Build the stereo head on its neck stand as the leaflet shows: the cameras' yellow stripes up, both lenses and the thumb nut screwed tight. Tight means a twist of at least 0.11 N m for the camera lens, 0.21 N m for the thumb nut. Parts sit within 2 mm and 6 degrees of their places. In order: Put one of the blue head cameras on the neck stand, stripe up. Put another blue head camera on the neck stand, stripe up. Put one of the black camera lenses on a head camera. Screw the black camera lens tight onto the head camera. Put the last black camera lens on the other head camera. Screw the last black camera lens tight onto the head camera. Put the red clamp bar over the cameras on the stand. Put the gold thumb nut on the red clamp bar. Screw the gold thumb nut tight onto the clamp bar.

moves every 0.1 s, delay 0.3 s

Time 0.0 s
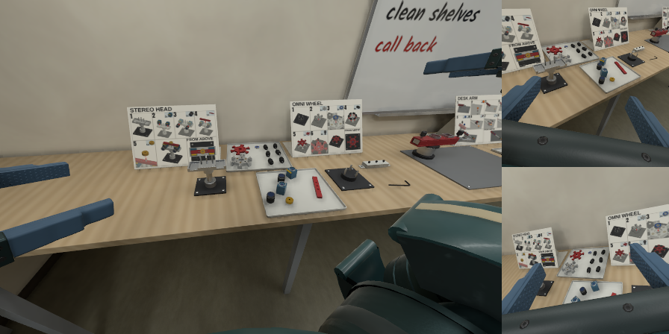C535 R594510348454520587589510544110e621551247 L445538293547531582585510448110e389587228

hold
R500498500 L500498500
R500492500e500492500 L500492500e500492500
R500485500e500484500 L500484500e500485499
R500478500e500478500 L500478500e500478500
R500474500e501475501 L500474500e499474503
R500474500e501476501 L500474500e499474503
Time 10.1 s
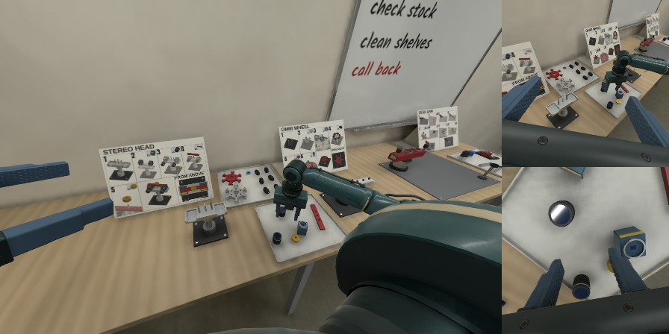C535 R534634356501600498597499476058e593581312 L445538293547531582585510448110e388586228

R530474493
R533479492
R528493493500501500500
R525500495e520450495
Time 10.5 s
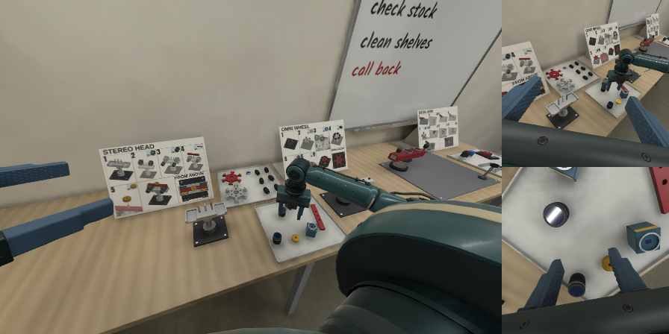C535 R540629355501600499597499475058e600574310 L445538293547531582585510448110e389586228

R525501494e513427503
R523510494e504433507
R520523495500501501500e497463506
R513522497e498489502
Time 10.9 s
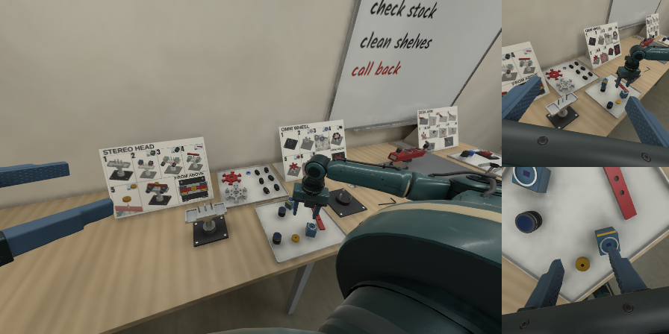C535 R551627352500600499597499474058e607560307 L445538293547531582585510448110e388587228

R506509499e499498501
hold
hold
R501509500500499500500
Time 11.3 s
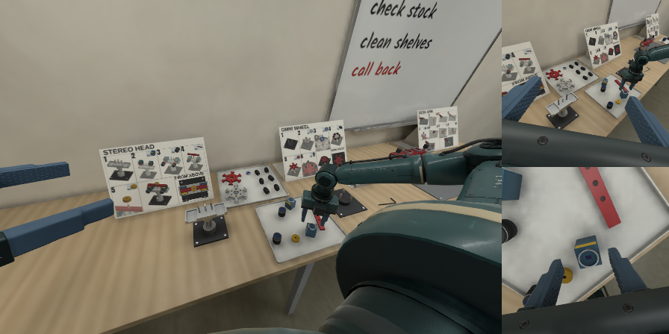C535 R558635350500600499596500473058e608542309 L445538293547531582585510448110e388587228

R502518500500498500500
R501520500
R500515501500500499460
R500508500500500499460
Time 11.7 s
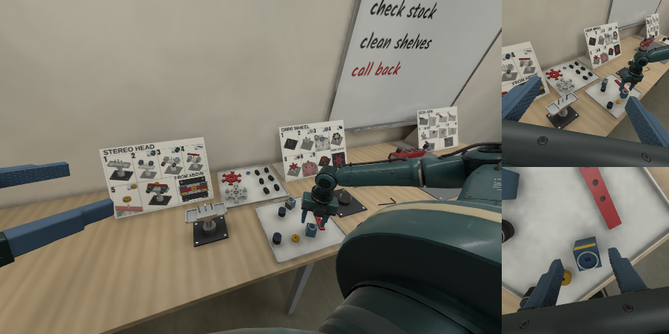C535 R558639350500600499597500474058e609547308 L445538293547531582585510448110e389587228

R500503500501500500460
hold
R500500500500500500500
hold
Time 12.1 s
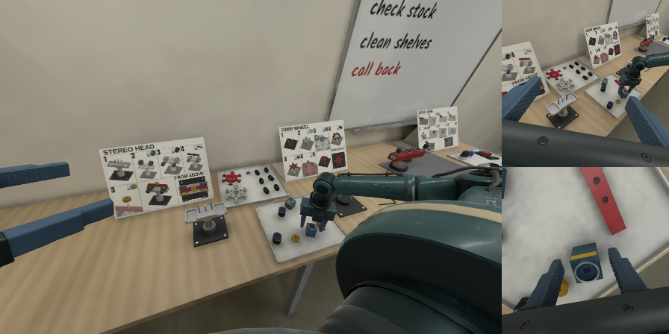C535 R558643350500600499597500475058e609555306 L445538293547531582585510448110e388587228

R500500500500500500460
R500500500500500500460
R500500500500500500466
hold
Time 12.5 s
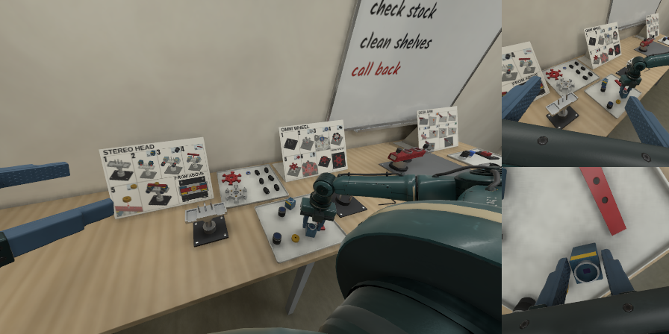C535 R558643350500600499597500475034e609555306 L445538293547531582585510448110e388587228

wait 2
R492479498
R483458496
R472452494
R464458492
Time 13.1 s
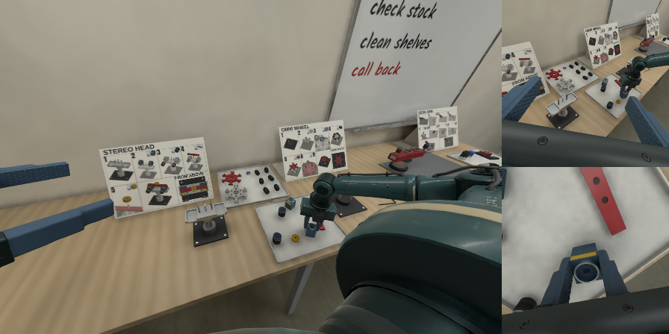C535 R557640350500600499597500475033e609552307 L445538293547531582585510448110e388587228

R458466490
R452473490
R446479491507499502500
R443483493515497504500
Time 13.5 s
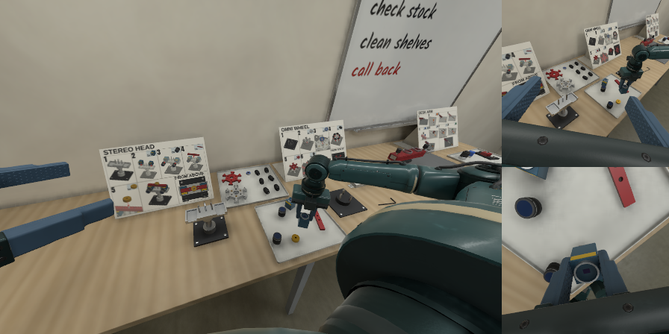C535 R543621347500600499597500475033e606561308 L445538293547531582585510448110e388587228

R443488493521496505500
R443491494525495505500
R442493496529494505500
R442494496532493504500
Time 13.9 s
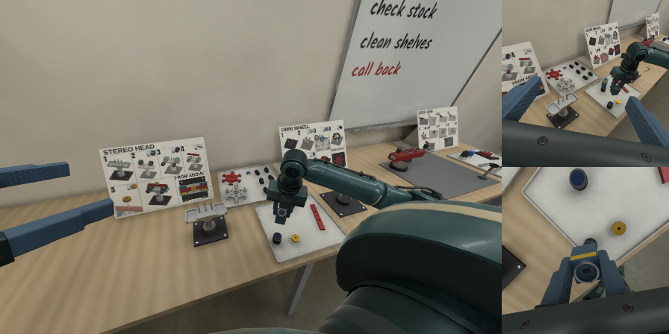C534 R519614344496598519598508479033e592579315 L445538293547531582585510448110e388587228

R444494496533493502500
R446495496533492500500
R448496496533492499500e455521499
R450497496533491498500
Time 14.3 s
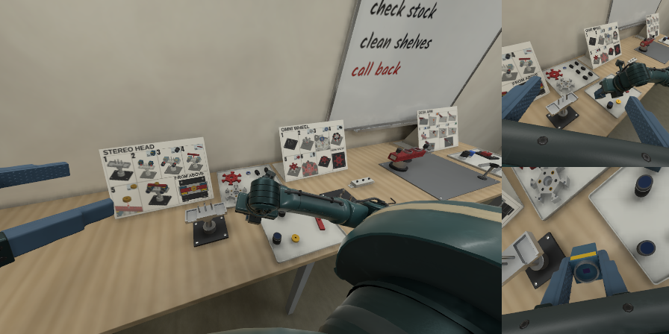C535 R497612342488583554598518493033e578588318 L445538293547531582585510448110e388587228

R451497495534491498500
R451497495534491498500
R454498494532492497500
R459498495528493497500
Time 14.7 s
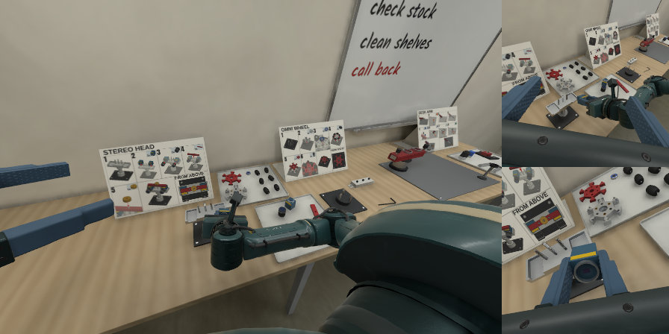C535 R472610340479543588598514517033e553598318 L445538293547531582585510448110e388587228

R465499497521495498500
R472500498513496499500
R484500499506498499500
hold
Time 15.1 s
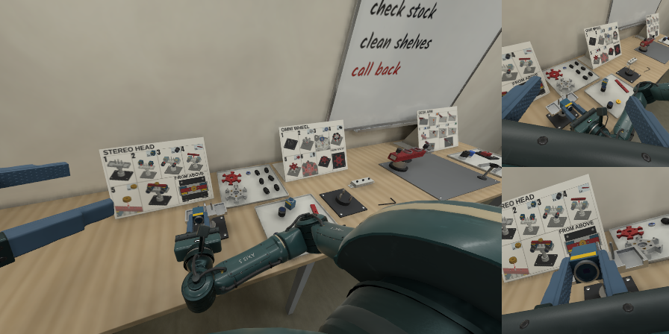C535 R456609337471508595596502529033e541600317 L445538293547531582585510448110e389587228

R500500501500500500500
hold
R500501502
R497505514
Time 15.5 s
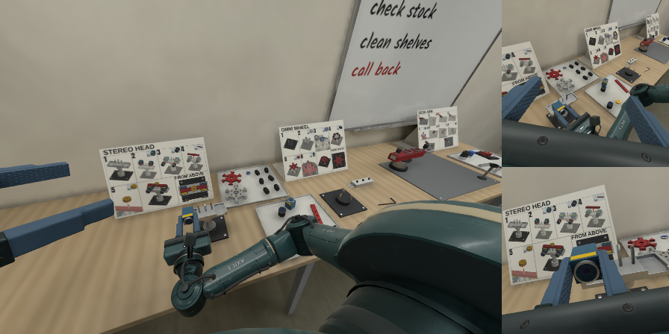C535 R450609337468500595595499532033e535600316 L445538293547531582585510448110e389587228

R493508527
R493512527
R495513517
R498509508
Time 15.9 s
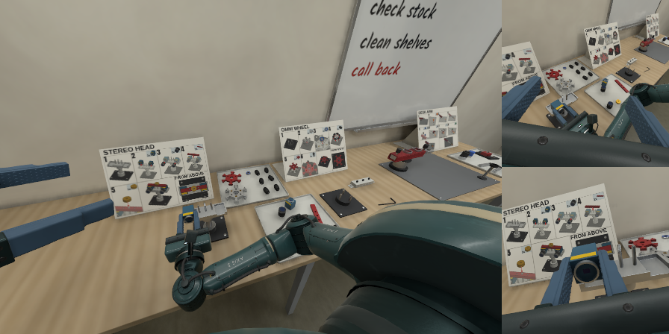C534 R448610343469500595595499531033e535599317 L445538293547531582585510448110e388587228

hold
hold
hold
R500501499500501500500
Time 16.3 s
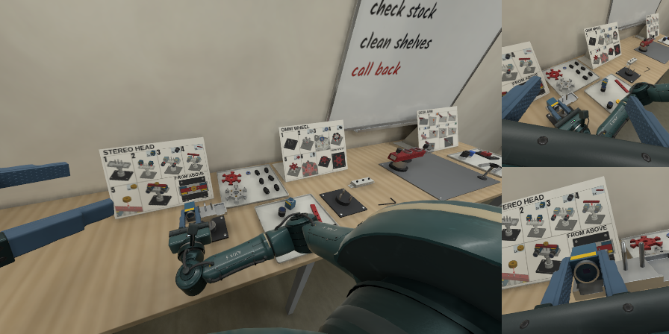C535 R447614348468500595595499532033e535599317 L445538293547531582585510448110e389587228

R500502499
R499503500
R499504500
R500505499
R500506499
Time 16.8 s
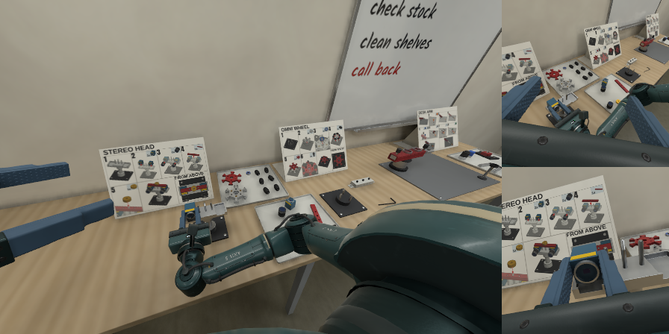C535 R447615348469500595595499531033e534599317 L445538293547531582585510448110e389587228

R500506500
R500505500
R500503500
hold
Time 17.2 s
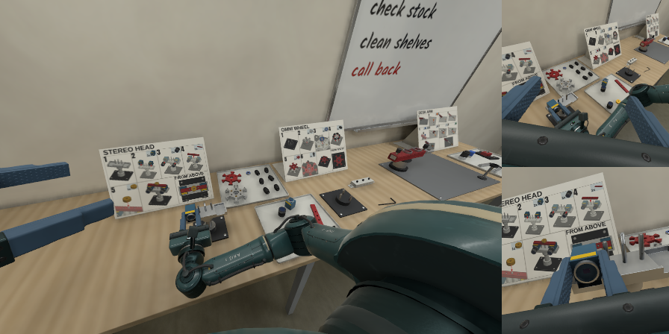C535 R447617348469500595595499531033e534600316 L445538293547531582585510448110e389587228

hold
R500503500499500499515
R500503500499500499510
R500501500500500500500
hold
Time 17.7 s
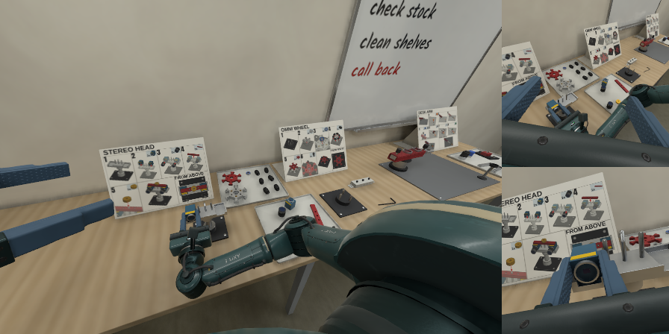C534 R447618348469500595595499531034e534600316 L445538293547531582585510448110e388587228

hold
hold
R504500490
R509500479499500501515e505503498
R521502472495500506500e515506497
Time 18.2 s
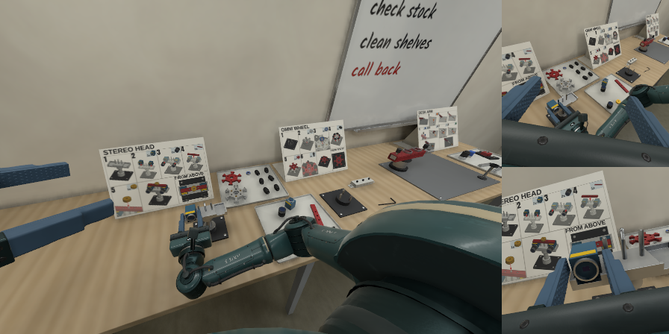C535 R447618348469500595595499531043e534600316 L445538293547531582585510448110e388587228

R533502471490501513500
R540504480483502523500
R540505491476504532500
R539506501473507536500
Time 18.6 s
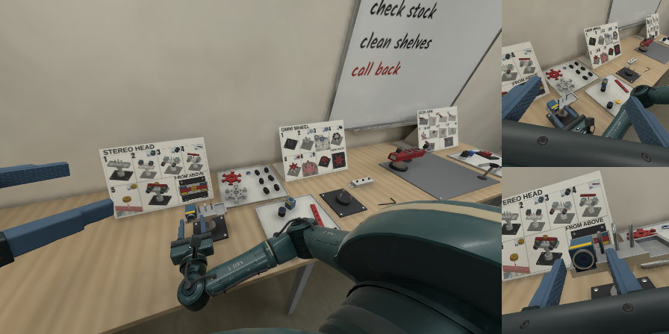C535 R454619338469504595595507531058e541603314 L445538293547531582585510448110e389586228

R538505506472510537500e543498493
R536505509472512536500e541494494
R535505511473514535500e539492493
R534506514473517534500e537491492
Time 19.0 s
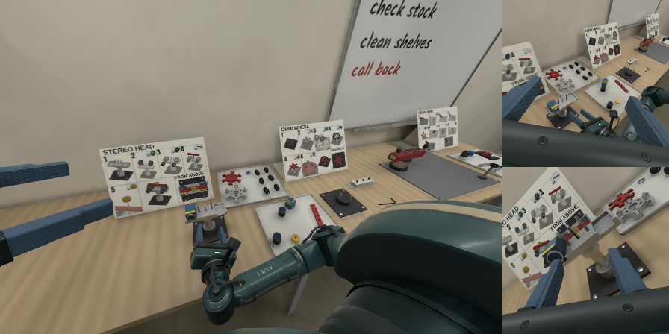C535 R471621335470524592581557512058e559604310 L445538293547531582585510448110e388586228

R534506515473520533500e535489492
R534505516474522532500
R533505517474524530500
R533505518474526529500
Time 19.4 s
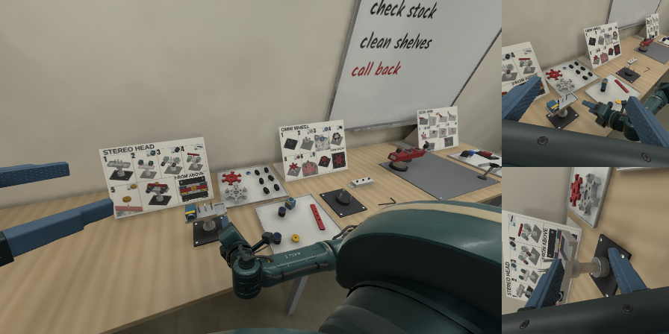C535 R484623339472544586546584472058e572601308 L445538293547531582585510448110e388587228

R532505519475528527500
R532505520476530526500
R531505520476532524500
R531505521476534522500e511492497
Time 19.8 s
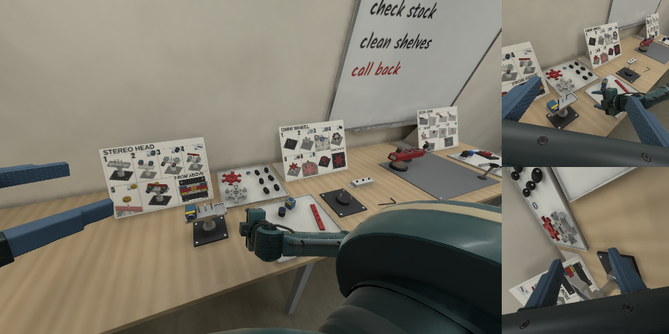C535 R498625346477564573491574433058e586595305 L445538293547531582585510448110e389587228

R531505521477535520500
R531506522478537518500
R530506522478538516500
R529505522479539514500
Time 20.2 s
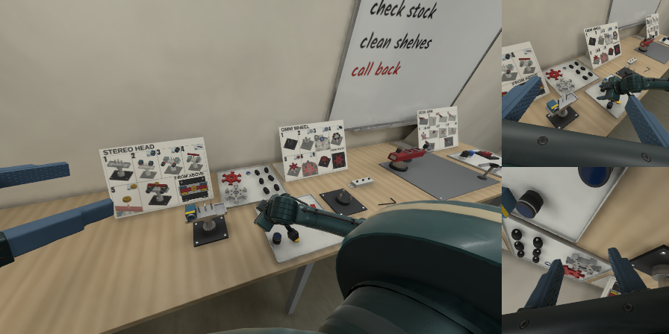C534 R512627355482580557436534431058e593591303 L445538293547531582585510448110e388587228

R528505523480540511500
R528506523481541508500
R528506524482541506500
R527507524483542504500
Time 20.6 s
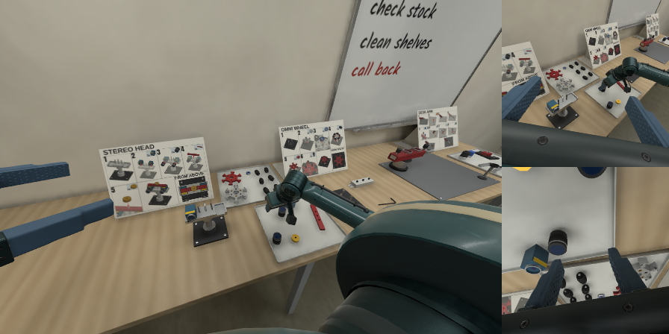C535 R526630366489593534402495481058e589594303 L445538293547531582585510448110e388587228

R524507524484542502500
R520507521486538500500
R516507517489530498500
R509505510494517498500
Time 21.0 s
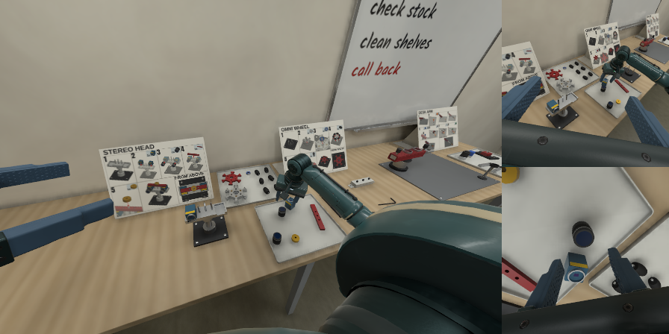C535 R538632377496599512411491545058e579596310 L445538293547531582585510448110e388586228

R503501504498506499500
hold
hold
R499510500500500499500
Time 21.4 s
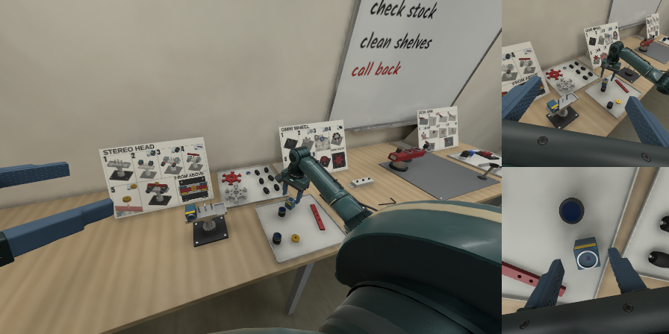C535 R543635383500600500433500574058e573595315 L445538293547531582585510448110e388586228

R499518501500501499500
R500520500500501500500
R501515500501501500460
R500509500500500500460
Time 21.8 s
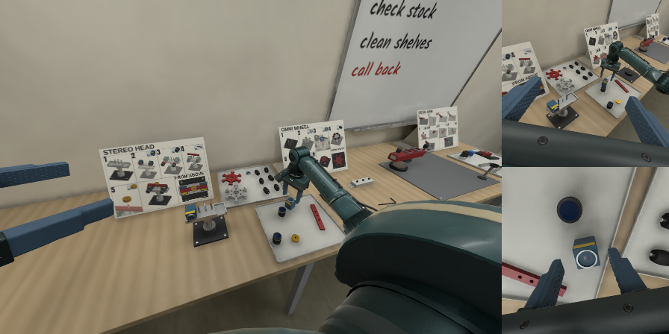C534 R543637383500600499434501575058e571595315 L445538293547531582585510448110e388587228

R499503501500500500460
R500500500500500500460
R500499500500500500464
hold
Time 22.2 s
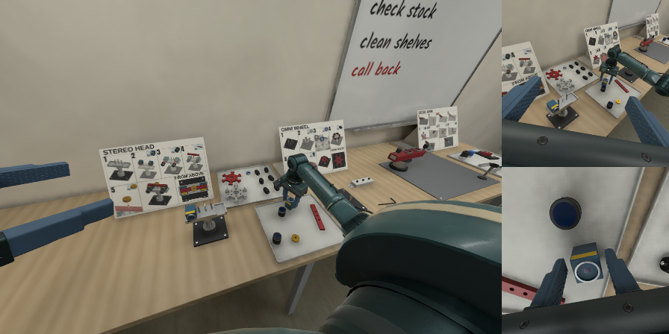C534 R543643383500600499435501576045e571596314 L445538293547531582585510448110e388587228

hold
hold
R493478496504493501500
R486456492508484501500
R480452489512472500500e520492496
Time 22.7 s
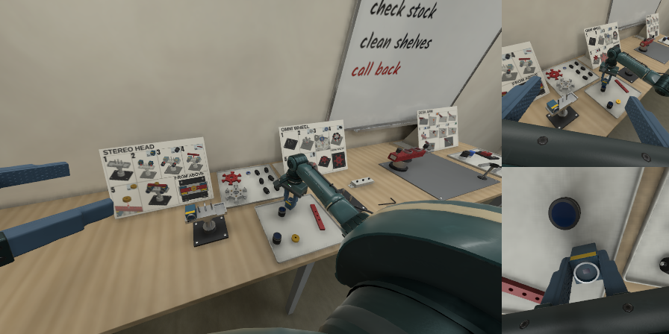C535 R543643383500600499435501576033e571596314 L445538293547531582585510448110e388587228

R476460488516463498500
R474469488518459495500
R472476488519458492500
R472481488519459489500
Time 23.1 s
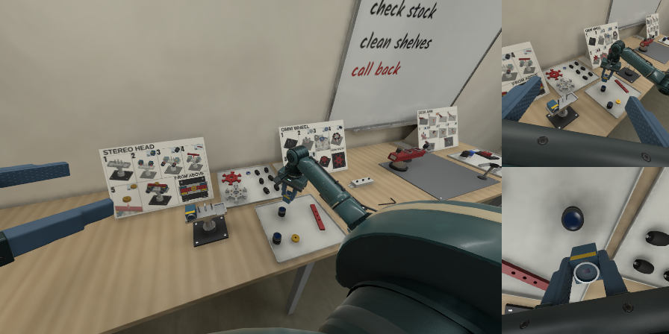C534 R536627380498599513415492552033e579594312 L445538293547531582585510448110e389587228

R473484488519461486500
R474487488519462483500
R474489488519462480500
R474491489519464478500
